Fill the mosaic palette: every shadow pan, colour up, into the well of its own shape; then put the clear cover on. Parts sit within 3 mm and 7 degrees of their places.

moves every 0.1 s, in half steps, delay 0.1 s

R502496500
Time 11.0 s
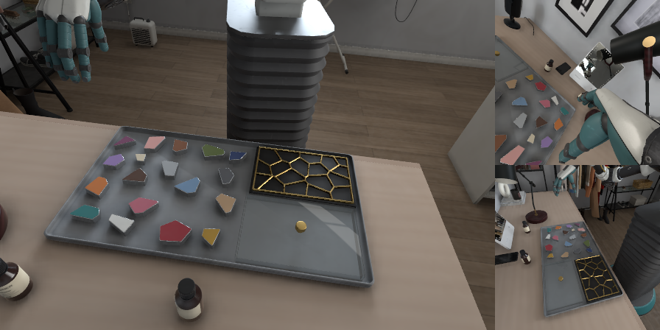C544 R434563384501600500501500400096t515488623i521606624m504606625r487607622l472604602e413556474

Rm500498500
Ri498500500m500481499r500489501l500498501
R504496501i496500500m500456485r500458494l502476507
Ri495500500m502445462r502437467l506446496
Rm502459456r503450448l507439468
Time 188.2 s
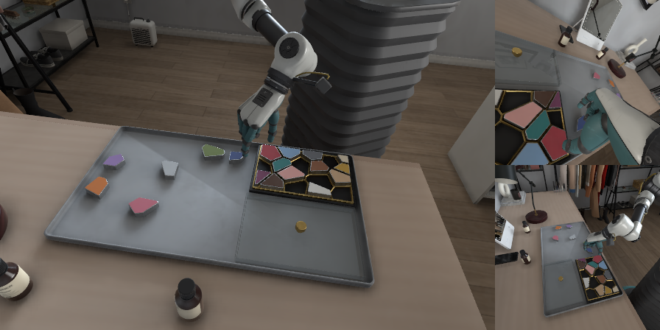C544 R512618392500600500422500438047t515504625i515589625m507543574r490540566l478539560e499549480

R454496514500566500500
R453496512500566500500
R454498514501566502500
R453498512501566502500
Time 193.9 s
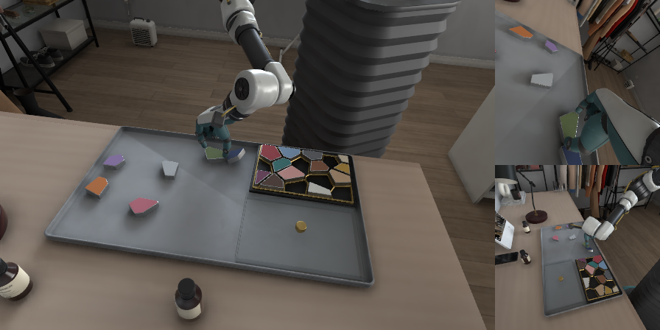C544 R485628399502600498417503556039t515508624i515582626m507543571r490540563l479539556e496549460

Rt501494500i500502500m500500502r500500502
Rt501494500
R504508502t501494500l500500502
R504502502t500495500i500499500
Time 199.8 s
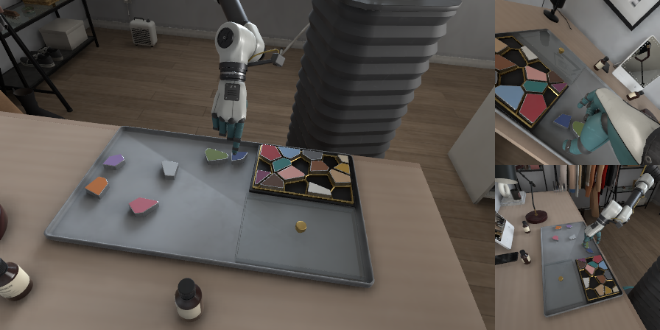C544 R500617397500600500494500400048t515504625i515589626m506543574r490540566l478539560e485533491

hold
hold
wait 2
Rt500499500i500502500
Rt500494500i500507500
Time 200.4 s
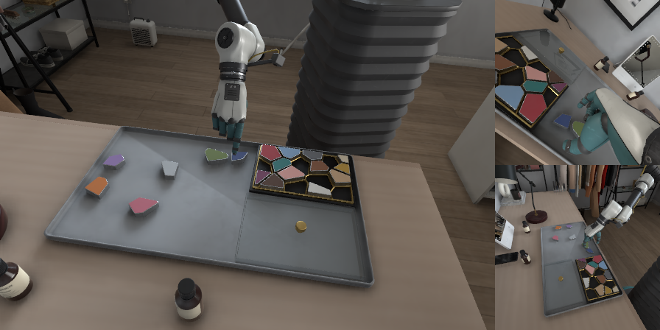C544 R500617397500600500495500400048t515504625i515590626m506543574r490540566l478539560e485533492

Rt500489499i500512499
Rt500487498i500513498
Rt500490498
Rt500494499
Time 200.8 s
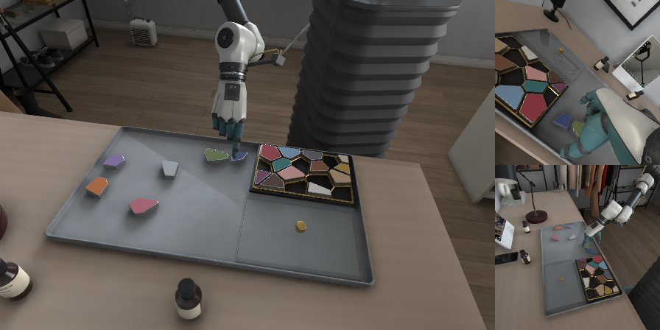C544 R500617397500600500495500400066t515492623i515603624m506543574r490540566l478539560e485533492

hold
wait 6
Rt500514502i500486502
R503498497500498500500t500517500i500482498
R503498497500496500500t500516497i500485496
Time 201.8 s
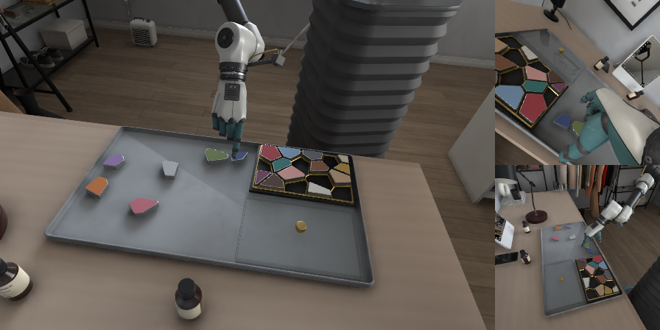C544 R500617397500600500495500400067t515490623i515602625m506543574r490540566l478539560e485533492

R503498497500496500500t500511490i501487484
R503498497500494500500t501512484i501489485
R506498497500494500500t501510486i501490489
R506496497500494500500t501511492i500497497
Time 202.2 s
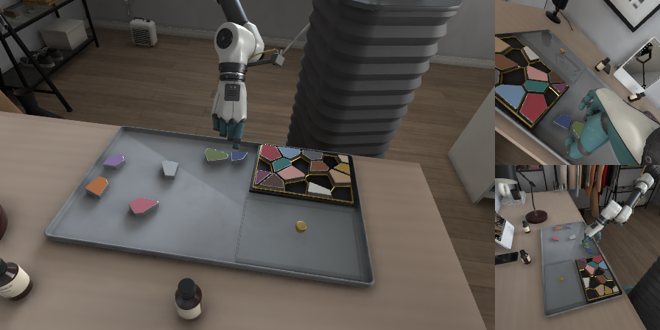C544 R500618397500600500497500400035t516511615i516578611m506543574r490540566l478539560e485533491

R506496497500494500500t500503497i501495499
R504498496500494500500t500504500i500499500
R504498496500494500500t500501499i501497499m500500499r500501499l501500499
R504498496500494500500t500503500i500499500m501500500r500501500l501500500
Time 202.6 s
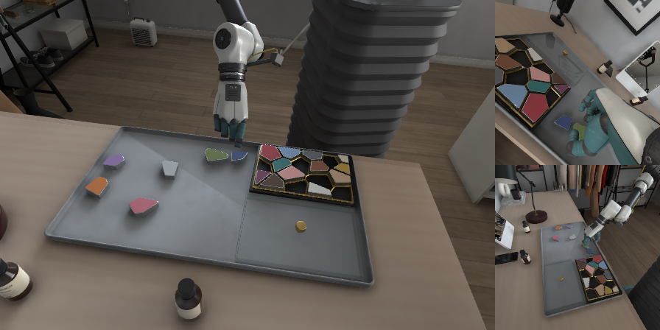C544 R501617396500600500502500400023t516519607i517573608m506543574r490540566l478539560e484533491

R503498497500494500500t500500499i500498499m500500499
R503498497500494500500t501501500i500499500m500500501
R504498496500494500500t500501500i500498500m499500500
R504498496500494500500t500500501i500500501m500500501
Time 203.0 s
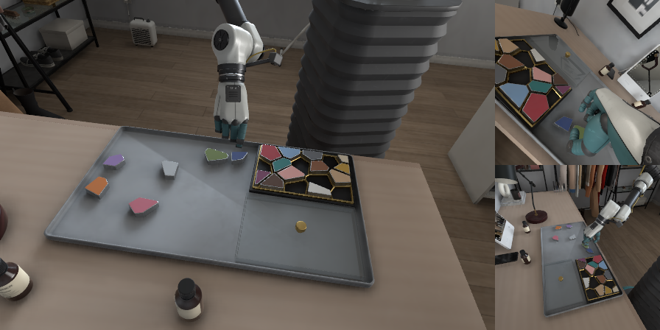C544 R501618396500600500506500400021t516521606i517571607m506543574r491541566l479539560e484533490

R504496496500494500500t500501500
R504496499501494501500
R504498499501494501500
R503508497500494500500
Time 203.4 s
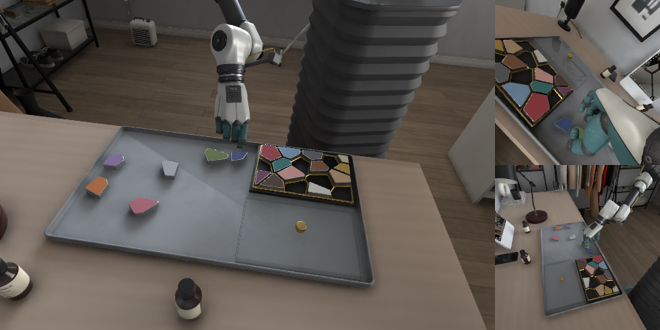C544 R501617395500600500510500400019t517523606i517571608m506543575r491541566l479539560e484532489

R503520497500494500500t500499500
R503534497
R504544499500498500500
R504546499500498500500
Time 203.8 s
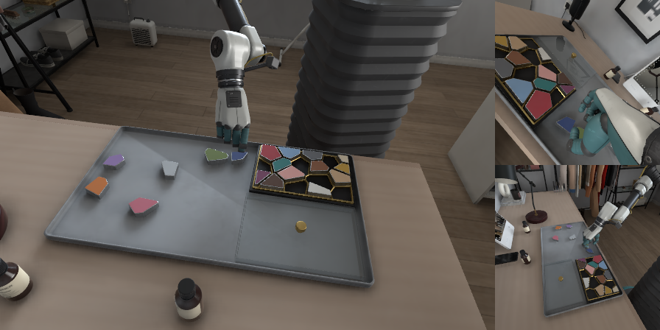C544 R501621395500600500513500401020t517522606i517571608m506543575r491541566l479539560e488538490

R504538499
R503520497
R501506499
hold
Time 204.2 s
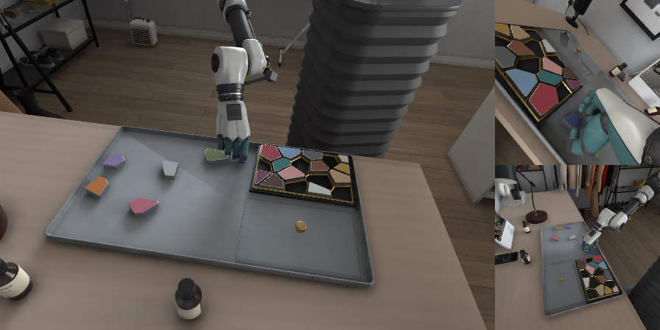C544 R502629395500600500514500401020t517522606i517571608m506543575r491541566l479539560e495547491

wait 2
R501502499
R503508497
R503510497
R501506499
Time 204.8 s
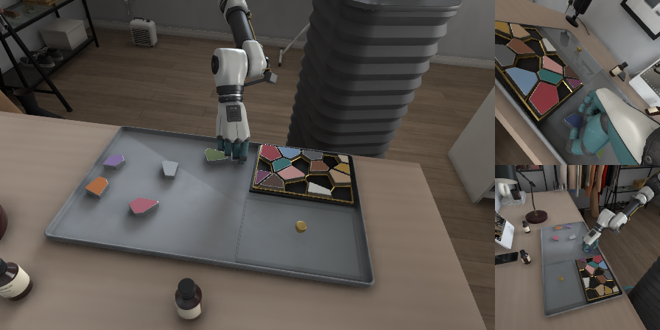C544 R502630395500600500514500401020t517522606i517571608m506543575r491541566l479539560e496548491

R503502500
R503502500
hold
hold
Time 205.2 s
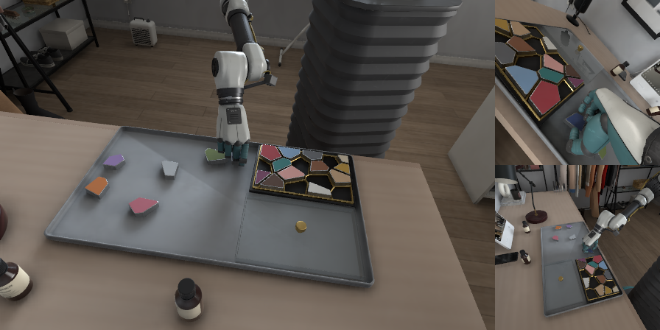C544 R502631395500600500514500401020t517522606i517571608m506543575r491541566l479539560e497550491

hold
Rt501505500i501495500
hold
Ri500495500
Rt500502500i500495500
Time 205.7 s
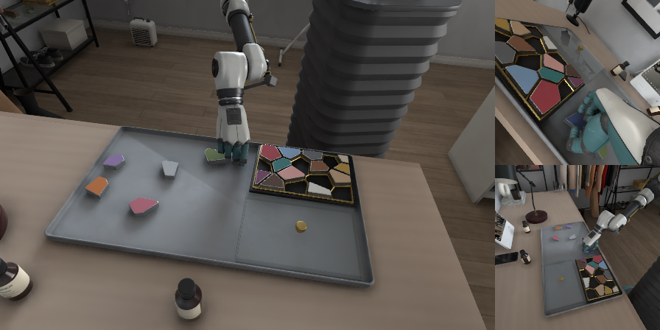C544 R502632395500600500514500401015t517526606i518567608m506543575r491541566l479539560e497550491

Rt499499500i500498499m500500499
Rt500501499i501496498m500500498r500500498l500500498
Rt500505498i501495497m500500497r500500497
Rm500500497l500500497
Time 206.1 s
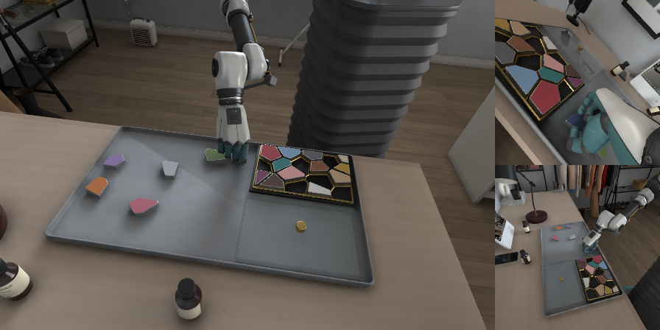C544 R502632395500600500514500401014t517525607i517566608m506543574r491541566l479539559e497550491

Rt500507497i501493497m500500497r499500497
Rt500506498i501492497m500500497r499500497l501500498
Rm500500497r500500497l501501498
Rm500500497r500500497l501501498
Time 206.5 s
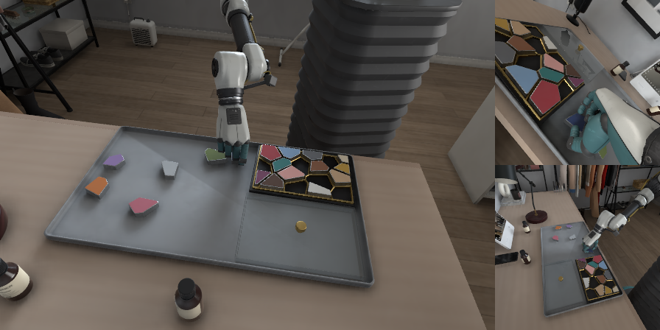C544 R502632395500600500514500401014t517526607i517566608m506543570r490540562l479539556e497550491

Rm500500497l500500498
R501496499m500500497r500501497l500500498
R501492499
R501486499m500501497r500501498l500501498
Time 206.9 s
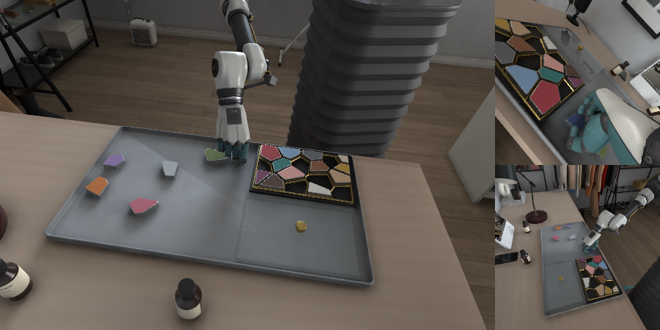C544 R502631395500600500514500401014t517526607i517566608m506543566r490541559l479540554e497549491

R503476500
R504468499500498500500
R506460497500490500500t500506497m500501499r499501499l500501499
R511458494500480500500
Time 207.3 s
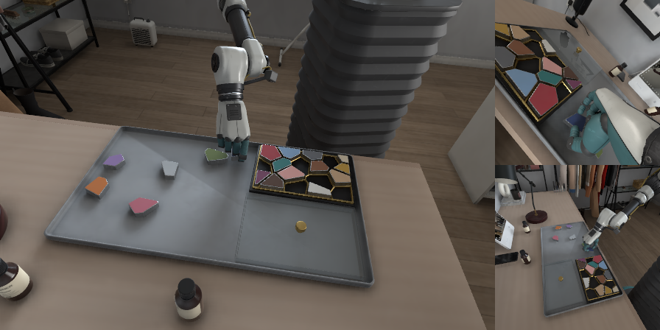C544 R502628395500600500514500401014t517526607i517566608m506544563r490541557l478541552e494546491

R517462491500466500500
R520470488500456500500
R522478486500448500500
R525484486501442501500
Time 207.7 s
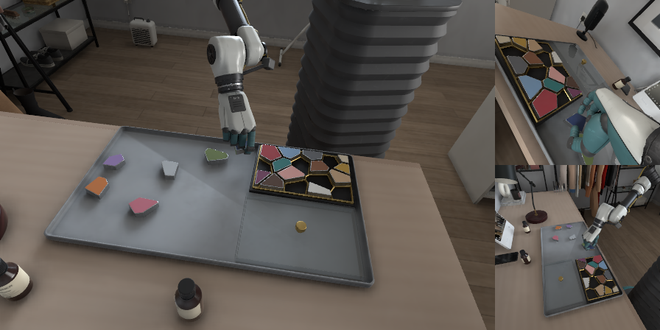C544 R504621394500600500534500406015t517526607i517566608m506545562r490542556l478542551e486537487

R528490486501438501500
R528494486500438500500
R528496486501438499500
R528496486501438499500
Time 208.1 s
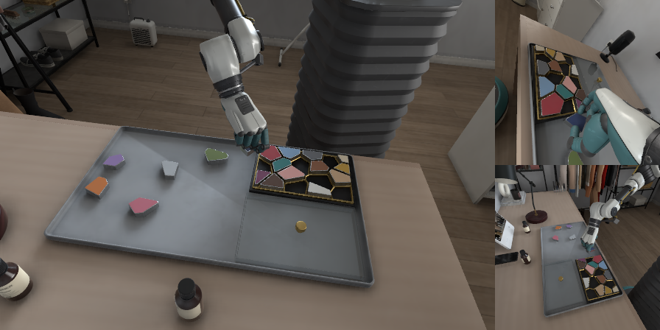C544 R509620391499600500568500426015t517526607i517566608m506545562r490542556l478542551e484536479

R530496484501438499500
R530498484500438500500
R527502487500444500500
R521506490500452500500
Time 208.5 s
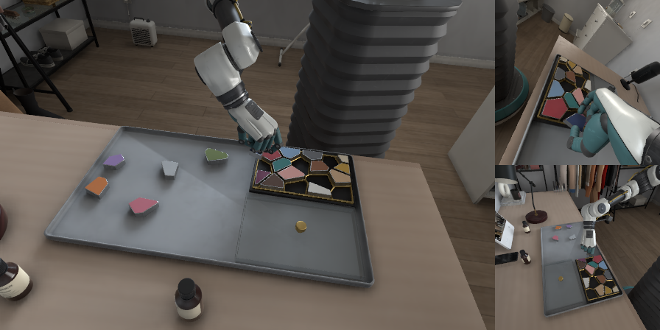C544 R514619388500600500592500460015t517526607i517566608m506545562r490542556l478542551e491546470

R517512491500462500500
R513518493501470501500
R510518496501480501500
R507514499500488500500
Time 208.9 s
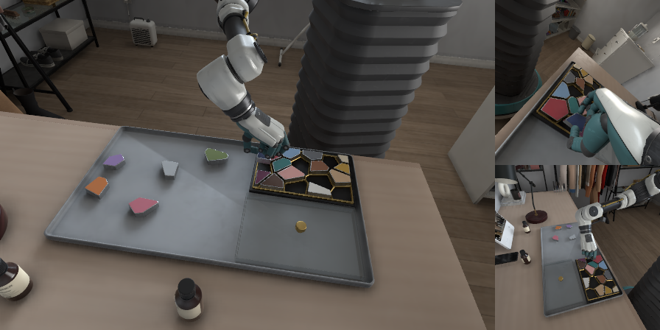C544 R518622386500600500599500487015t517526607i517566608m506545562r490542556l478542551e499555463

R503506500500494500500
hold
hold
hold
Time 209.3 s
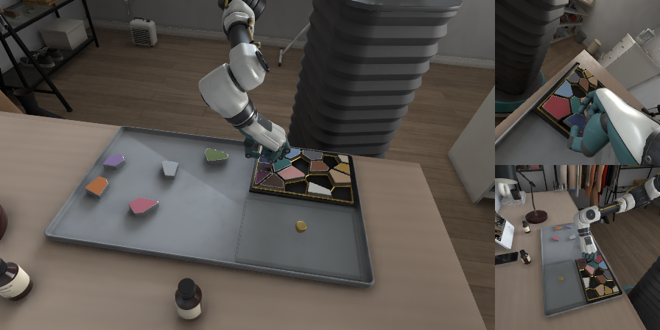C544 R518624385501600500600499493015t517526607i517566608m506545562r490542556l478542551e503557460

hold
hold
R501496501
hold
hold
R501498501
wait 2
R503506500
R503514500
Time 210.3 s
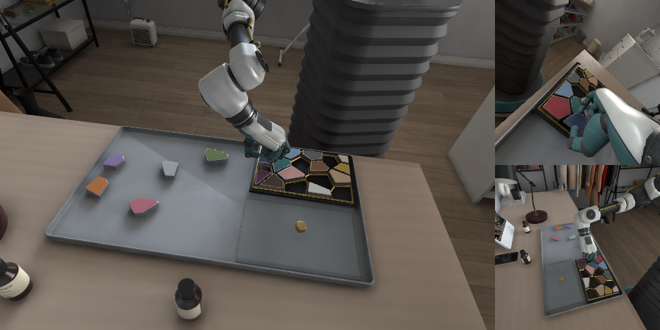C544 R518624386500600500600500493015t517526607i517566608m506545562r490542556l478542551e502557460

R503518500
R503514500
R503510500
R503506500499500501500
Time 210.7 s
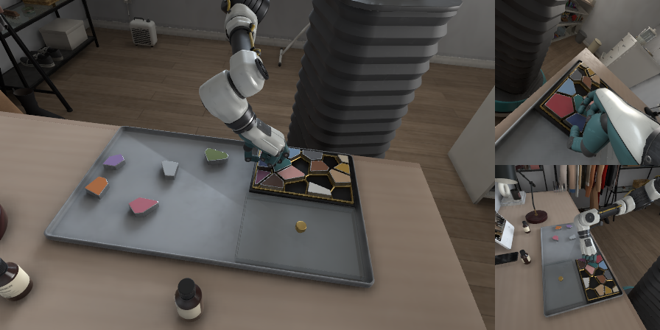C544 R518628386500600500600500493015t517526607i517566608m506545562r490542556l478542551e504559460

hold
R501500501t500505497i501494498r500501500
Rt500502499i500498499
Rt500499500i500501500r500499500
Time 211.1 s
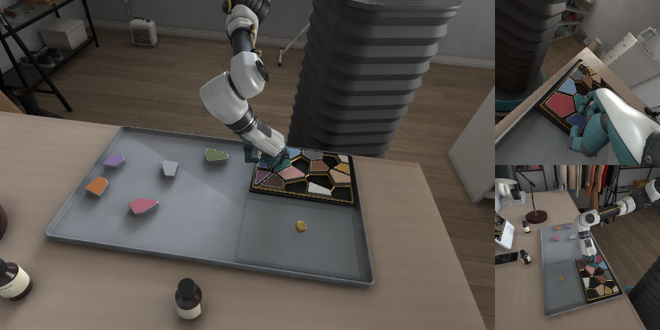C544 R518629386500600499600500493015t517526607i517566608m506545562r490543556l478542551e505559460

Rt500497500i500503500r500499500
hold
Rt500499500
hold
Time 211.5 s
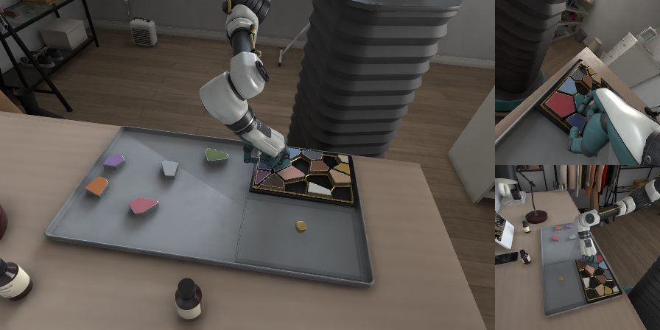C544 R518629386500600499600500493018t517524607i517568607m506545562r490542556l478542551e505559460

Ri499501501
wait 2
R501490499i499502502
R500482500501502501500t499495500i499509501m500499502r500500501l500499501
R490472499500510500500t498489502i498514502m500499505r500498503
R476468499500520500500i499510501m500500506r500499506l501498505
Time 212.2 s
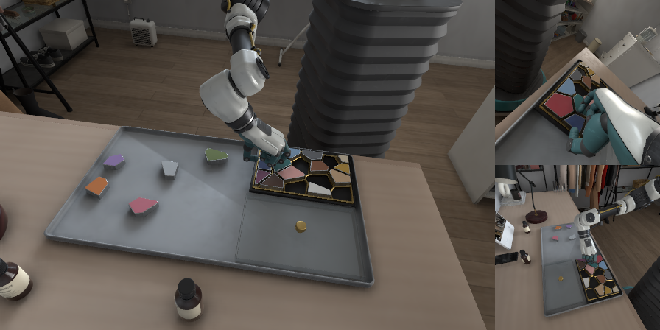C544 R518627386500600500600500492023t517521607i516573609m506545564r490542557l478541551e504559460

R459468499500532500500t499495502i499504501m500500506l501499503
R446474498500544500500m500500506r500500503l501498504
R435480495500554500500m500499505r500500502l501498503
R428486494500558500500r500500502
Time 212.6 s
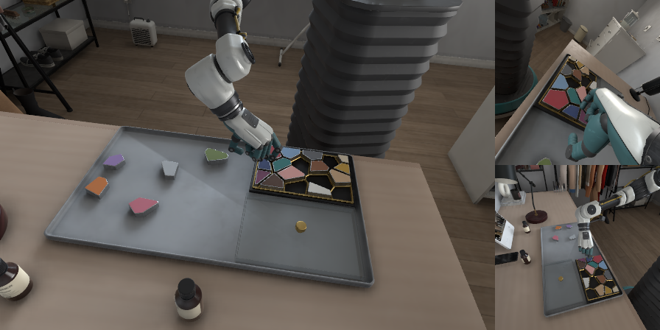C544 R509622385500600500595500469034t516513609i515580610m506544572r490540562l479539556e495551464

R425492494499562501500r500500502l500500502
R424496495499562501500m500500501r500500502
R424496495499562501500r500500502
R424496495500562500500l500501501
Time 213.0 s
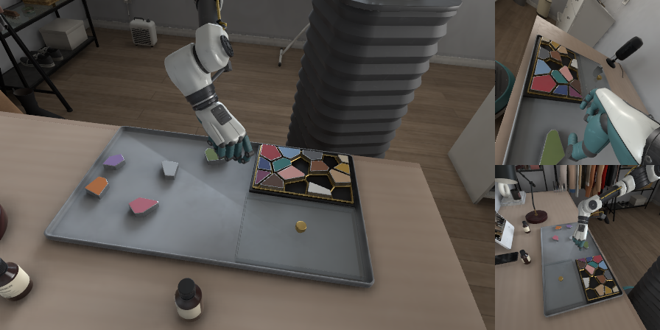C544 R494621384500600500574500433033t516514610i515580610m506544574r490540565l479538559e486539469

R425496494500562500500
R424498495499562501500
R425498494499562501500
R426498495499560501500
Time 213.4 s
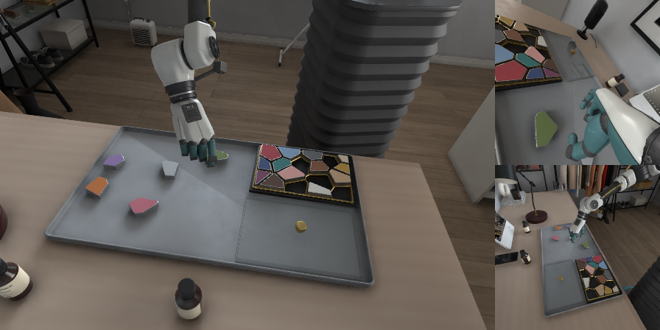C544 R478621383500600500541500409033t516514610i515580610m506544574r490540566l478539559e482532472

R432502495499556501500
R441510495499550501500
R453520496500542500500
R465528496500532500500
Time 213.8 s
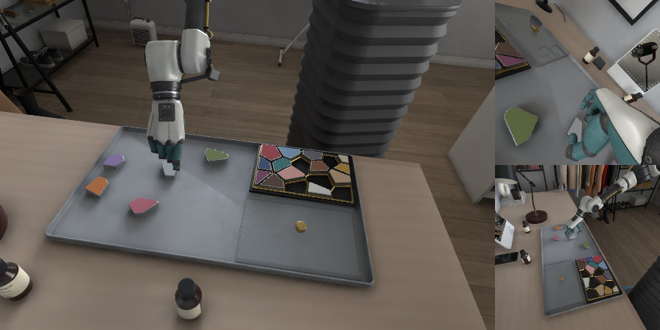C544 R465622382500600500505500400033t516514610i515580610m506544574r490540566l478539559e482534474

R477528500500520500500
R487522499499512501500
R496510499500506503500
hold
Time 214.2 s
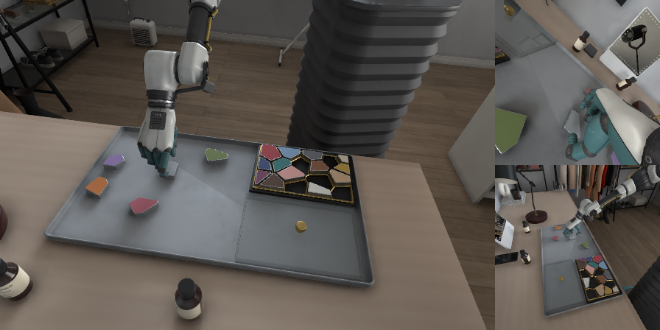C544 R460628382500600500492500400033t516514610i515580610m506544574r490540566l478539559e487541473

hold
R504496501500500500500
hold
hold
R503504500
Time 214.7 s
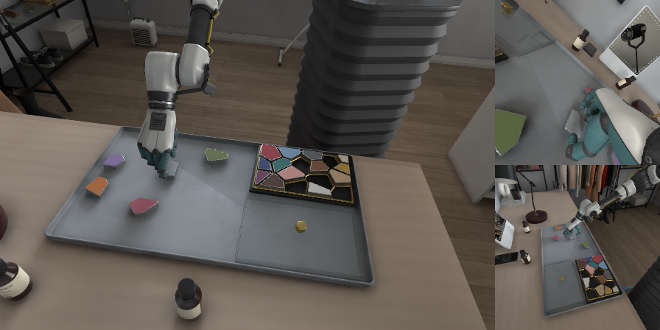C544 R460628382500600500492500400033t516514610i515580610m506544574r490540566l478539559e488542473

R504512501501500499500
R504516501
R504510501
R503504500
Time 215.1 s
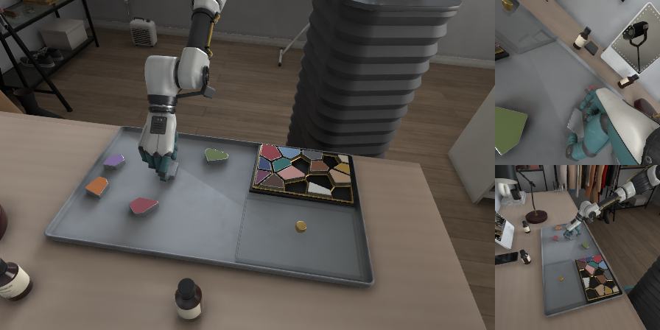C544 R461631382501600500492500400033t516514610i515580610m506544574r490540566l478539559e489544472

R501502501
hold
hold
hold
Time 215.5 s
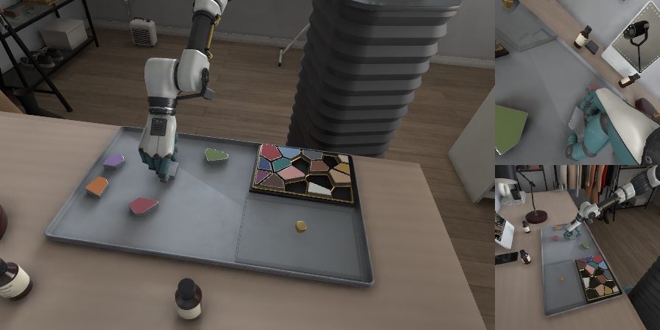C544 R460632382501600500492500400033t516514610i515580610m506544574r490540566l478539559e490545471

Rt501504497i501495498
hold
Rt501504498i501496498
Rt500506499i500498499
Rt500502499
Rt500504499i501495499m500500498r500500498l501500499
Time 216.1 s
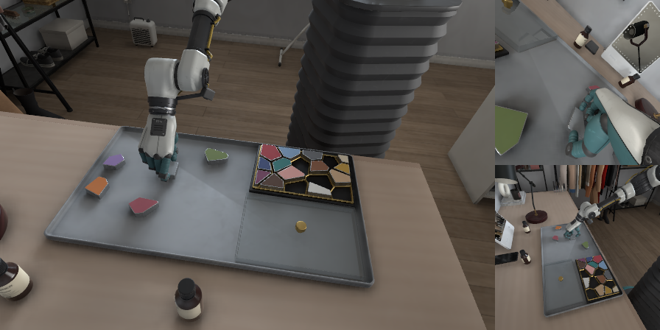C544 R460632382501600500492500400027t516518607i516576608m506544574r490540566l478539559e490545471

Rm500500497r500500497l501500497
Rm500500497
Rt500505499i500494498m500500497r500500497l500500497
Rt500506499m500500497r500500497
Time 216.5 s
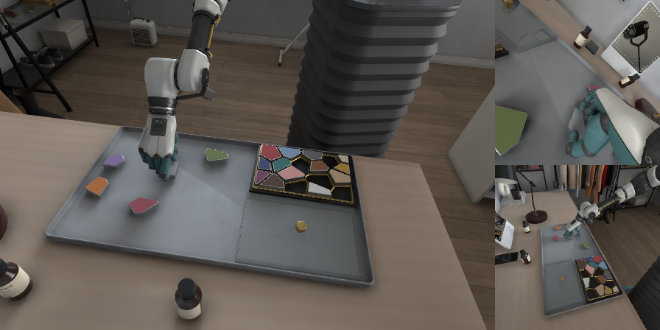C544 R460632382501600500492500400026t516518607i517575608m506544572r490540563l479539557e490545471

Ri501493498m500500497l500500498
Rt500507498m500500497r500500497l501501498
hold
R506496500m500500497r500501497l500501498
